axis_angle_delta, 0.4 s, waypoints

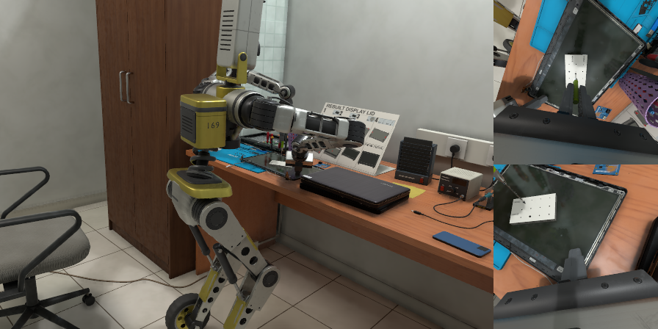R 406 45 772, 37 50 -78, 79 -61 -2, 0. L 421 193 891, -1 2 -100, 86 51 1, 10. Base. Camera -671 -1324 1320, 49 82 -29, 86 -50 4

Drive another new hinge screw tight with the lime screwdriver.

right position: 0.1 0.1 -0.2
left position: -0.3 0.4 0.3; rotation: 0.00 0.00 1.00 5.5; gripper: 0.0
base: 0.0 0.0 0.0
